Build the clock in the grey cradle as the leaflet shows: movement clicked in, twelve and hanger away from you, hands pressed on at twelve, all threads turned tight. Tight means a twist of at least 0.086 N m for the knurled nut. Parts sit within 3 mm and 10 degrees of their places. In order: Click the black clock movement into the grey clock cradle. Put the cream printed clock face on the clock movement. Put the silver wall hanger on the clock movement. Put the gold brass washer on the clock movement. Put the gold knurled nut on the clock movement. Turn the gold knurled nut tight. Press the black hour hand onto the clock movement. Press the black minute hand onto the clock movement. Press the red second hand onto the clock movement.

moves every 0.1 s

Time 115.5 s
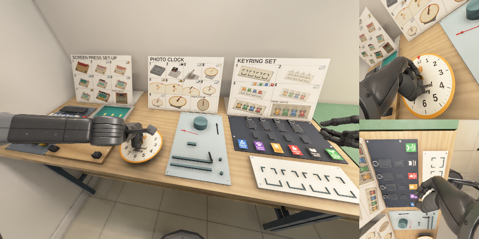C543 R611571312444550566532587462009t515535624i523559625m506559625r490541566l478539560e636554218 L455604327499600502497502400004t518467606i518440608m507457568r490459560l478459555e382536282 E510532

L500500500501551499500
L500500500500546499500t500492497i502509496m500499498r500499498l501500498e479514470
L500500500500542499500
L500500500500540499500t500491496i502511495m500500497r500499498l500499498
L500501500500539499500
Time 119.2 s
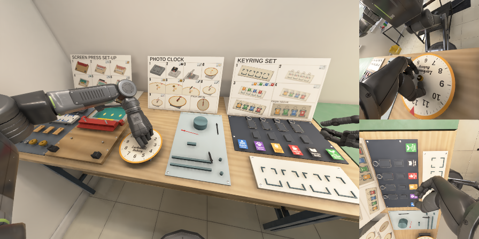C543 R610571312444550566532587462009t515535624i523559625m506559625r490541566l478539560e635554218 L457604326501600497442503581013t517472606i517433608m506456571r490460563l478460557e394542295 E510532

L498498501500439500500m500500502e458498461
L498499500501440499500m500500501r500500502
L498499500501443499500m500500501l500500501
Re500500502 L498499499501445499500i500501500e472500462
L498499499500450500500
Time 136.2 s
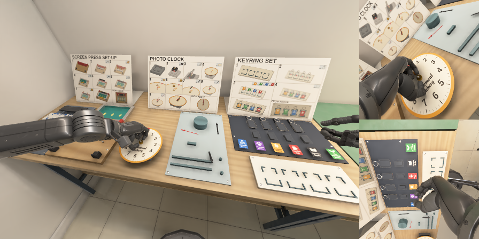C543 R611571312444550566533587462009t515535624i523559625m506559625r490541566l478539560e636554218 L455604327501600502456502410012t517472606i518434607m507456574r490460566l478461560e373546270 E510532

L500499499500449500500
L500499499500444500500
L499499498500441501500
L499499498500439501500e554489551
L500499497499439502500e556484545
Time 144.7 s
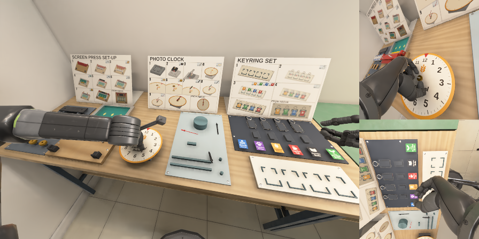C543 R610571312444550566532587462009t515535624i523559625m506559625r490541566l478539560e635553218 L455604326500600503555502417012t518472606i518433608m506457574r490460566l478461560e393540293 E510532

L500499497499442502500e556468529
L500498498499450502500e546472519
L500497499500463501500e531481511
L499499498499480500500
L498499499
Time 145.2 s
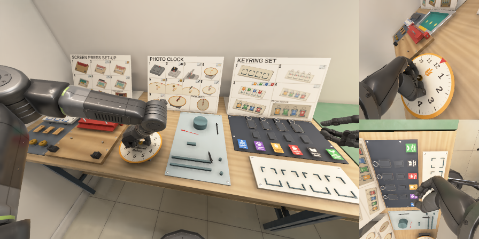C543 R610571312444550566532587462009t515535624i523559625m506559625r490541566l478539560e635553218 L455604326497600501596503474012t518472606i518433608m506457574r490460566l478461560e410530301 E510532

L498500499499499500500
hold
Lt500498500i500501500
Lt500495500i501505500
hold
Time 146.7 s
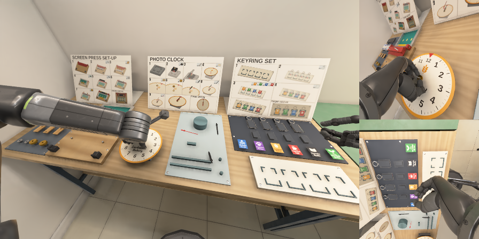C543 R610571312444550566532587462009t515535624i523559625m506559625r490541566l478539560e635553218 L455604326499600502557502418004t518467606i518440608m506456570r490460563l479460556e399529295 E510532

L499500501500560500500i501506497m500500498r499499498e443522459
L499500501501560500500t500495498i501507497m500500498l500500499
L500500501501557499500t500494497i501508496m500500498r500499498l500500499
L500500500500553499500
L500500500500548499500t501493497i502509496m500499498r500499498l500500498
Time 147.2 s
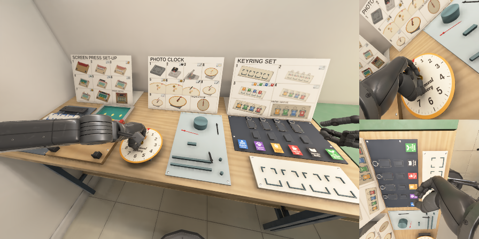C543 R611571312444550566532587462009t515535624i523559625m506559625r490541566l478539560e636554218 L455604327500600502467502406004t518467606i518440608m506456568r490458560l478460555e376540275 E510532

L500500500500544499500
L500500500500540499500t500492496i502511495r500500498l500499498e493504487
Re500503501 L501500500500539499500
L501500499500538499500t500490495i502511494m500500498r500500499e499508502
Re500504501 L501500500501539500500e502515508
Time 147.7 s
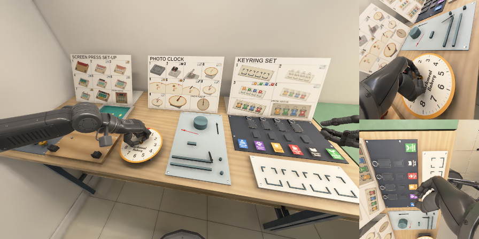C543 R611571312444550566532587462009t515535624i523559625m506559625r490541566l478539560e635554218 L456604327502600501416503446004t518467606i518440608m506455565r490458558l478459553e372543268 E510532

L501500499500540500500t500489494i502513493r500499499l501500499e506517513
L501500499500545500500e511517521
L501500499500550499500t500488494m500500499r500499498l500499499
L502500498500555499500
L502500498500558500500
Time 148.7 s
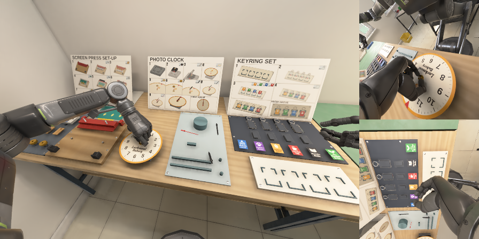C543 R611571312444550566532587462009t515535624i523559625m506559625r490541566l478539560e635554218 L457604327503600498428503570005t521468607i518441608m506455564r490457556l478458551e389551292 E510532

hold
hold
Lt497492496i501509495
Lt499498499i499503499
Lt500501500i499499500
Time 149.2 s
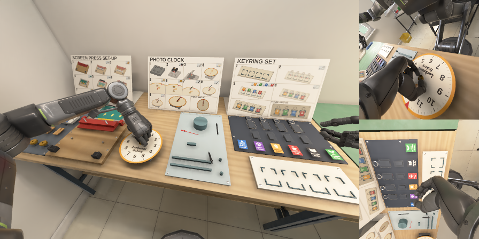C543 R611571312444550566532587462009t515535624i523559625m506559625r490541566l478539560e635554218 L457604327502600498429503570006t520468607i518441608m506455563r490457556l478458551e389551292 E510532

Lt501502500
Lt501503500i500497500
L499500499500500500500i499497500
Lt499504500i499494500m500501503r500501502l500501501
Lt497502500m500501506r500502504l501503503
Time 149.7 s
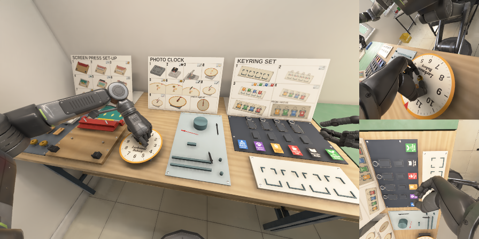C543 R611571312444550566532587462009t515535624i523559625m506559625r490541566l478539560e635554218 L457605327502600498429503570012t521472607i518435608m506455564r490458557l478459552e389551292 E510532

Lr500501503l500501503
Li500499499m500500506r500501506l501501505
L500497500m500500505l500501504
L500494499t499499500m500501505r500501505l501501504
L500490499
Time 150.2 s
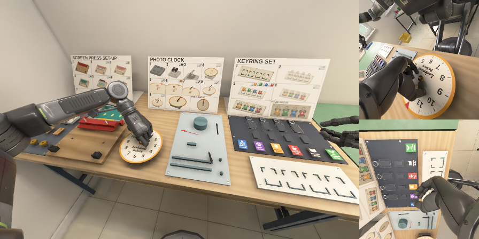C543 R611571312444550566532587462009t515535624i523559625m506559625r490541566l478539560e635554218 L457604327502600498429503570013t518473607i518433607m506456573r490459565l479461558e389551292 E510532

L499485499l500500502
L501481499500499500500r500500501l500500501
L508480497499496500500i500501500
L519482494499490501500
L536487491498481501500e505492504
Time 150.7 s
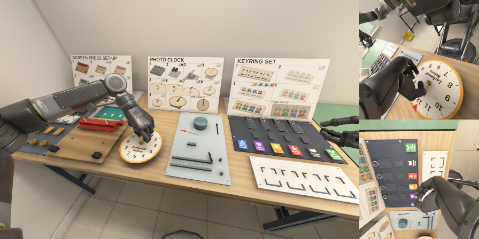C543 R611571312444550566532587462009t515535624i523559625m506559625r490541566l478539560e635554218 L462595326502600497423503563012t518472607i518434607m506457574r490460566l479461559e390549292 E510532

L549493488497474502500e508491506
L557497485495471502500e511491508
L561497484495468502500e515488510
L562499484496467501500e519486512
L562501484496468500500e522484513
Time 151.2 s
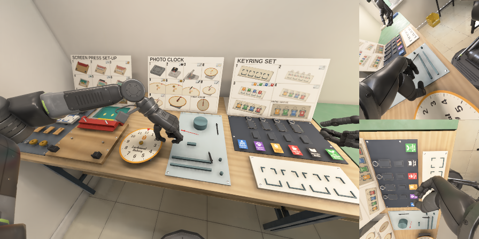C543 R611571312444550566532587462009t515535624i523559625m506559625r490541566l478539560e635554218 L490594319501600490402502518012t518472607i518434607m506457574r490460566l479461559e396543296 E510532

L561504484496468499500e530480515
L560506484496468499500e537473515
L558509484496469499500e544465514
L553509486496472498500e550460510
L544510488497477498500
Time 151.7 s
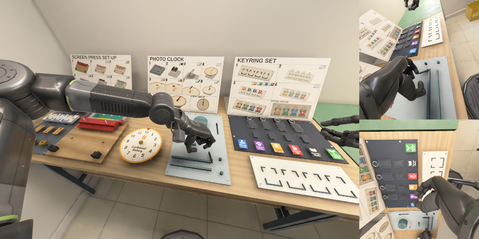C543 R610571312444550566532587462009t515535624i523559625m506559625r490541566l478539560e635554218 L518598311508599485405503469012t518472607i518434607m506457574r490460566l479461559e414529303 E510532

L533510491498484499500
L523513493499490499500
L515513495500494499500
L508509498
L503504498
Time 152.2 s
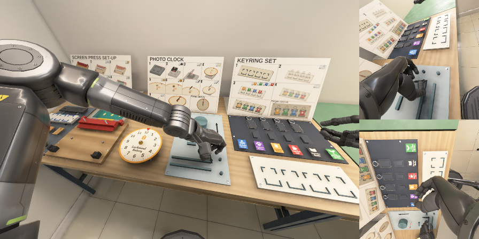C543 R610571312444550566532587462009t515535624i523559625m506559625r490541566l478539560e635554218 L527603309511598484410503457012t518472607i518434607m506457574r490460566l479461559e429522304 E510532

L500500500500499500500
L499499499
hold
hold
L499506499t500500499
L499512499t500497498i500503499r500500499
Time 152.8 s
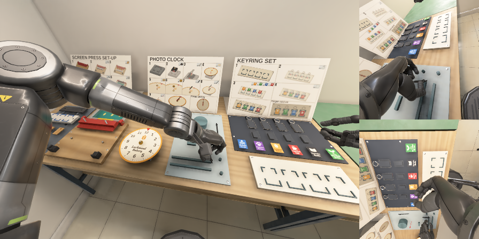C543 R610571312444550566532587462009t515535624i523559625m506559625r490541566l478539560e635554218 L527605309511598484410503456011t518472606i518434607m506457574r490460566l479461559e429523305 E510532

L499516499t500498499i500502500r499500500
L499514500t500497499i500503499
L499510499t500500501i500500501r500500501e503506503
L499507499t500498500i500503499m500500499r500500499l500500499e503503502
L499503499t500501501i500500501m500500501r501500500l501500500
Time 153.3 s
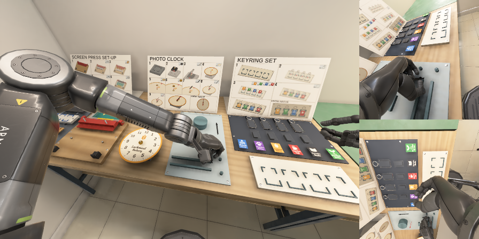C543 R610571312444550566532587462009t515535624i523559625m506559625r490541566l478539560e635554218 L527611309511598484410503456007t518469606i518437607m506457573r490460565l478461559e431526307 E510532

L499501500m500500501
Lr500500501l500500501
L499500499
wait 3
Lt500495500i501505500
hold
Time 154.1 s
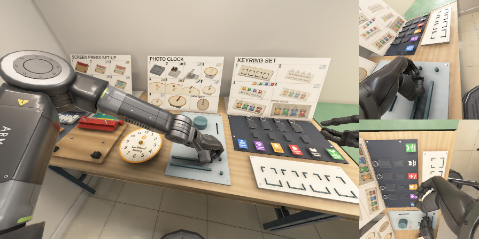C543 R610571312444550566532587462009t515535624i523559625m506559625r490541566l478539560e635554218 L527611309511598484410503456005t518468606i518438608m506457574r490460566l478461560e431527307 E510532

Li500506500
Li500505500
Li500505500
Lt500499500i501506499
Lt500498500i501505499
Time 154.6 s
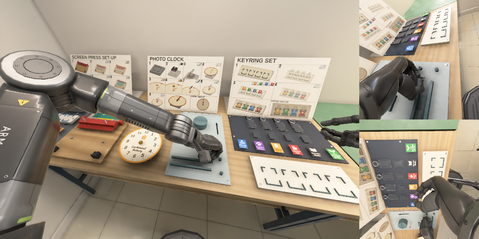C543 R610571312444550566532587462009t515535624i523559625m506559625r490541566l478539560e635554218 L527611309511598484410503456000t518464606i519446608m506457574r490460566l478461560e431527307 E510532

Lt500497500
Lt500497500i499500500
Lt500496500i500499500
L498498499t500500499i500502499
L499496499t500498499i501505498m500500498r500500498l501500498
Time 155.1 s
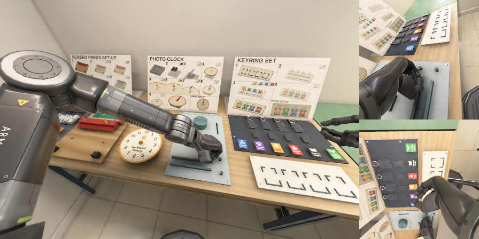C543 R610571312444550566532587462009t515535624i523559625m506559625r490541566l478539560e635554218 L527611309511598484410503456000t518461606i519447608m506457575r490460566l478461560e431527307 E510532

L499493500t500497498i501506497m500500497r500500497
L499491499t501495497m500500497l501500497
L499489499t501494497i501505497m500500497r500500497l501500497
L499487499m500500497r500500497
L499487500m500500497r500500497l501500498
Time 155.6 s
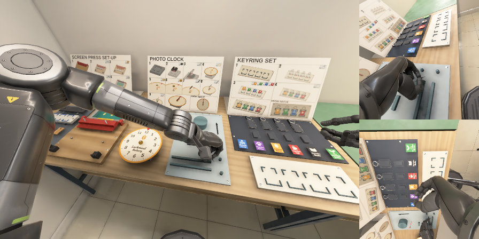C543 R610571312444550566532587462009t515535624i523559625m506559625r490541566l478539560e635554218 L527606309511598484410503456000t518462606i519448608m506457570r490460562l479461556e430524306 E510532

L499489499m500500497r500500497l500500498
L499492499
L499494499m500500497r500499497l500500498
hold
Lm500500497r500499498l500499498
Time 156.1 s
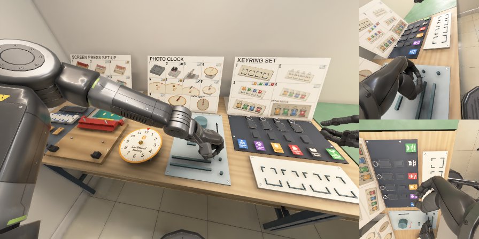C543 R610571312444550566532587462009t515535624i523559625m506559625r490541566l478539560e635554218 L527604309511598484410503456000t518462606i519448608m506457565r490459558l479461553e429522305 E510532

hold
hold
L500501512503500496500m500499499r499499499l500499499e500503501
L501503525505500493500
L501505534507499491500
L501505533506499491500m500499499r500499499l500499499
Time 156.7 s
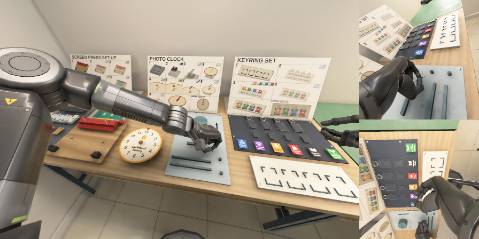C543 R610571312444550566532587462009t515535624i523559625m506559625r490541566l478539560e635554218 L528605319519598491411513456000t518462607i519448608m506456563r490458556l478459551e428525306 E510532

L500506526505499492500
L500507517504500495500
L499508508
L499508503501500499500
L499507501
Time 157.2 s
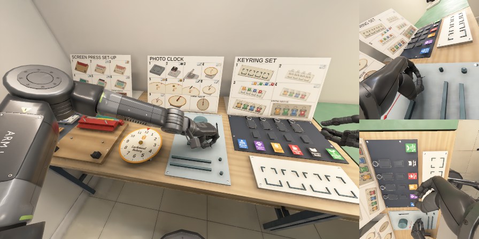C543 R610571312444550566532587462009t515535624i523559625m506559625r490541566l478539560e635554218 L529609325525597495412520457000t518462607i519448608m506455563r490458556l478458550e425533308 E510532

L499507500
L499505499
L499503499
hold
hold
hold
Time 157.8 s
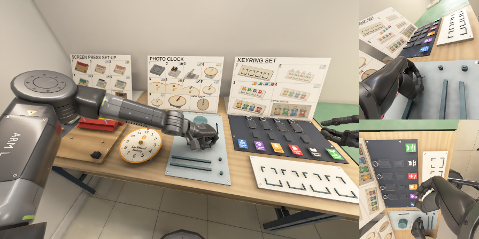C543 R610571312444550566532587462009t515535624i523559625m506559625r490541566l478539560e635554218 L529611325525597495412520457000t518462607i519448608m506455563r490458556l478458550e425536308 E510532

Lt500497498i500503499
Lt499500500i500501500
Lt500501500i500499500
Lt500502500i500498500
Lt500504500i499494500m500500502r500501502l500501501
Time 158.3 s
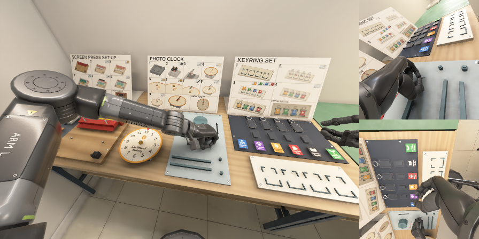C543 R610571312444550566532587462009t515535624i523559625m506559625r490541566l478539560e635554218 L529611325525597495412520457000t518463607i519447608m506455563r490458556l478458550e425536308 E510532

Lt500509501i499489500r500503503l501503503
Lt500511501i499487500m500502507r500502506l500501504
Lt500507501i499491500m500502508r500501504l501501503
Lt500502499m500501508r500500503l501500505
Lr500499504
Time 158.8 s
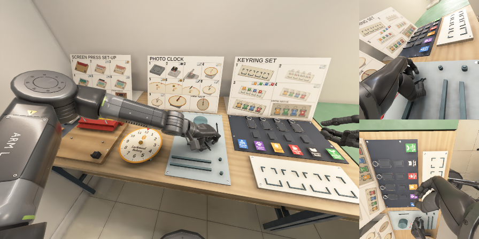C543 R610571312444550566532587462009t515535624i523559625m506559625r490541566l478539560e635554218 L529611325525597495412520457013t517473607i517434608m507457572r490460562l479461556e425536308 E510532

L499497499m500499503r500500504l500500504
L499493499500499500500l500500502
L499491498501495504500r500500502
L499492497501488510500
L499493497502482515500
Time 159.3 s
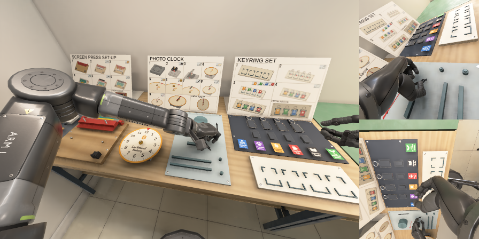C543 R610571312444550566532587462009t515535624i523559625m506559625r490541566l478539560e635554218 L528609325517598498416514448013t517472606i517434608m507456574r490460566l479461559e426535308 E510532

L499494498502479516500e528481500
L499495498502483513500
L498498499502490508500
L498499499
L498499500500499501500
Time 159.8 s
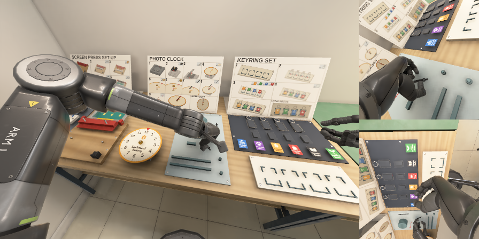C543 R610571312444550566532587462009t515535624i523559625m506559625r490541566l478539560e635554218 L527608325502600502426503433013t517472606i517434608m507456574r490460566l479461559e435529308 E510532

hold
hold
hold
L500501499500504500500t500499500i500502499
L500504498500507500500t500496499i500504498m500500498r500500498l500500499
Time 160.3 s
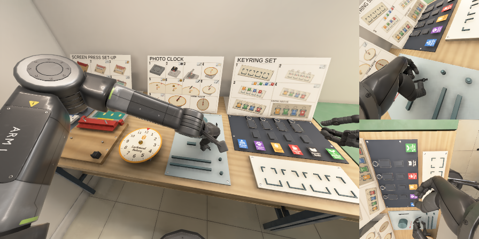C543 R610571312444550566532587462009t515535624i523559625m506559625r490541566l478539560e635554218 L528608325502600502424503435012t517472606i517434608m507456574r490460566l479461559e435529308 E510532

L499509499500506500500t500499500i500501500m500501500r500501500l500500501
L499511499t500497499i500502499m500500499r500500499l500500499
L499510499t500500501i500500501m500500501r500500501l500500501
L499506499t500499500i500502500
L499504499t500501501i500500501
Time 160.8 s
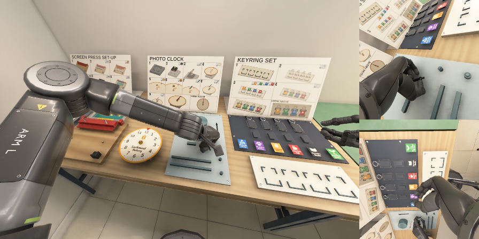C543 R610571312444550566532587462009t515535624i523559625m506559625r490541566l478539560e635554218 L528613325502600502422503438008t517469606i518437607m507456574r490460566l478461560e435532309 E510532

hold
Lt500501500
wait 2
Lt500495500i500505500
hold
Li501505500
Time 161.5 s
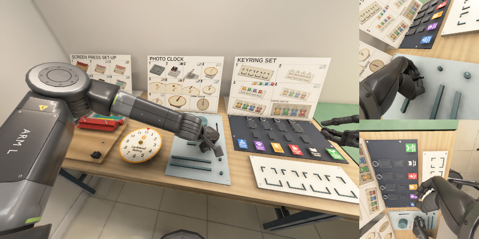C543 R610571312444550566532587462009t515535624i523559625m506559625r490541566l478539560e635554218 L528613325502600502422503438003t517466606i518440608m507456574r490460566l478461560e435533309 E510532

Li501505500
Lt500499500i501505500
Lt500499500i500505500
Lt500501500i500501500
Lt500499498i500502498r500500499l501500499
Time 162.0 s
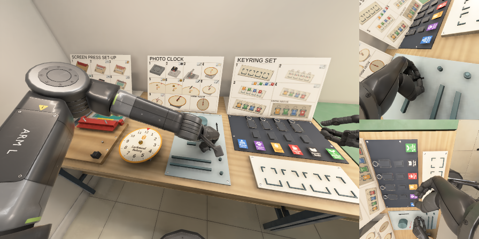C543 R610571312444550566532587462009t515535624i523559625m506559625r490541566l478539560e635554218 L528613325502600502422503438000t517466607i519445608m507456574r490460566l478461560e435533309 E510532

Lt501496497i501504497m500500497r500500497l501500497
Li501505497
Lt501495498i501506497m500500497r500500497
L499496499m500500497r500500497l501500498
L499493499m500500497l501500498
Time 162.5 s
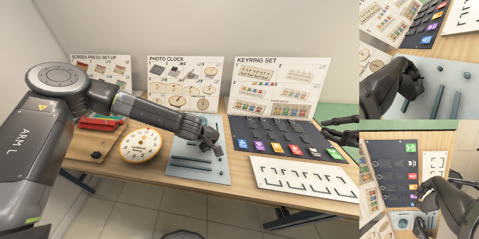C543 R610571312444550566532587462009t515535624i523559625m506559625r490541566l478539560e635554218 L528613325502600502422503438000t518466606i519445608m507456570r490460562l479461556e435532309 E510532

L499490499m500500497r500500497l500500498
L499489499m500500497r500500497l500500498
L499487500
L499488500t500494497m500500497r500499497l500499498e499490497
L499489500e501491497
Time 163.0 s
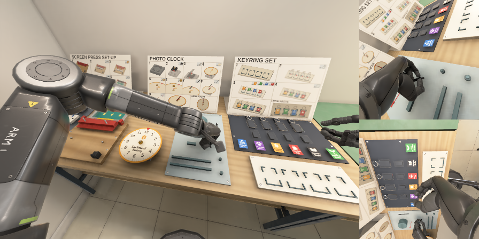C543 R610571312444550566532587462009t515535624i523559625m506559625r490541566l478539560e635554218 L528607325502600502422503438000t518466606i519445608m507456565r490460558l479460553e434529308 E510532

L499492499m500500497l500499498e502494498
L499493499e500497499
Lm500499498r499499499l500499499e501497499
hold
hold
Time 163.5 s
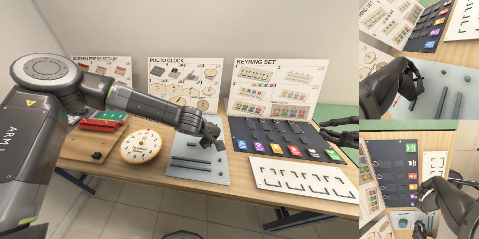C543 R610572313444550566532587462009t515535624i523559625m506559625r490541566l478539560e635554219 L528607325502600502422503438000t517466606i519445608m507455563r490459556l478459551e434528308 E510532

Lr500498499
hold
L497497500500501500500
L485493500500504500500
L470487500500507499500
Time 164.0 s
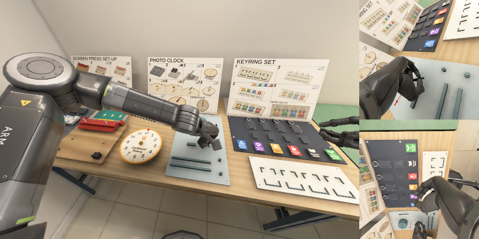C543 R610572313444550566532587462009t515535624i523559625m506559625r490541566l478539560e635554218 L524606325502600501420502440000t517466606i519445608m507455562r490457556l478459551e432527307 E510532

L454481501500509499500
L443478501500511500500
L436476501500513500500
L434477501500515500500
L432482501500515500500e436515465
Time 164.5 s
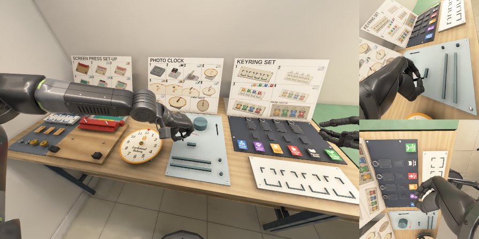C543 R610572313444550566532587462009t515535624i523559625m506559625r490541566l478539560e635554219 L497596326503600502409503458000t517466606i519445608m507455562r490457556l478459551e404526297 E510532

L430489501500515500500
L430497501499515500500
L432501501499515500500
L439505501499514501500e466527469
L448507500499511501500e477518475
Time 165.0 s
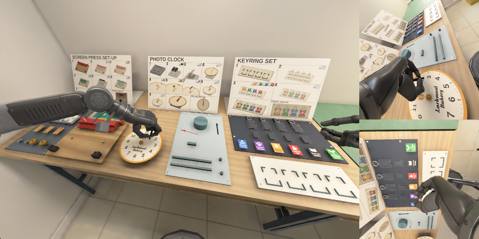C543 R611571312444550566532587462009t515535624i523559625m506559625r490541566l478539560e636554218 L466594327503600501402504480000t517466606i519445608m507455562r490457556l478459551e379539279 E510532

L463510500499507501500
L474513500499504501500
L485510500500502500500
L493505500500501500500
hold
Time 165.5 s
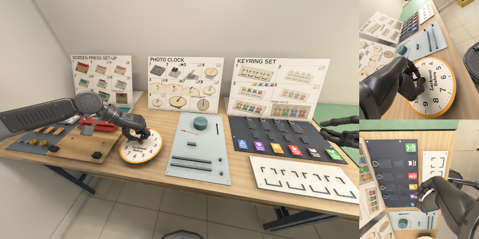C543 R611571312444550566532587462009t515535624i523559625m506559625r490541566l478539560e636554219 L456599327503600500401503485000t517466606i519445608m507455562r490457556l478459551e375544273 E510532

hold
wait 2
L500499499500501500500
L500500499500502500500
L500501499
L499503499
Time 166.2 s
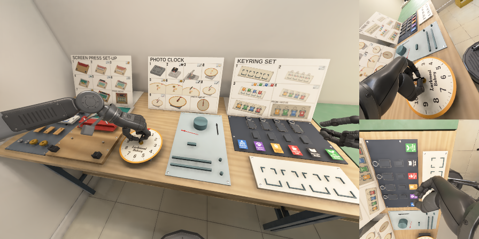C543 R611571312444550566532587462009t515535624i523559625m506559625r490541566l478539560e635554219 L457600327503600500401503487000t517466606i519445608m507455562r490457556l478459551e375544274 E510532

L499503499
L499504499
L500503499
L500504499
L500503499
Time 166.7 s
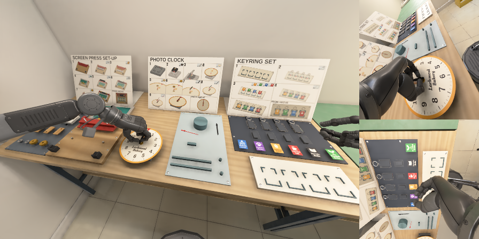C543 R611571312444550566532587462009t515535624i523559625m506559625r490541566l478539560e636554219 L457602327503600500401503487000t517466606i519445608m507455562r490457556l478459551e375545274 E510532

L499503499
L499502499
hold
hold
L499500499
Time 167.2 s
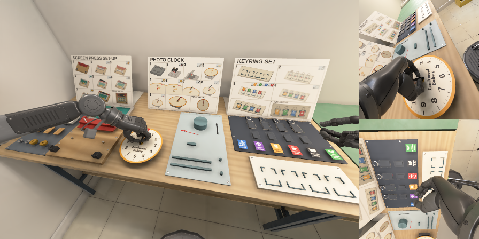C543 R611571313444550566532587462009t515535624i523559625m506559625r490541566l478539560e635554219 L456602327503600500401503487000t517466606i519445608m507455562r490457556l478459551e375545274 E510532

L499498499
L499499499
L500501499
hold
L500501499
